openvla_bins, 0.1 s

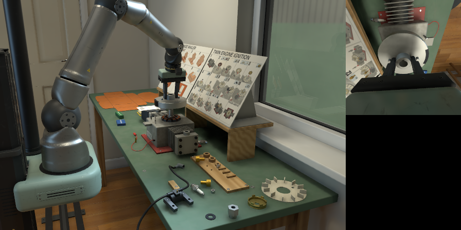R -10 -86 1397, -7 88 46, -93 11 -35, 41. Base. Camera 539, 0 -96 -29

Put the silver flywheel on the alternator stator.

128 130 128 128 128 128 66 128 128 128
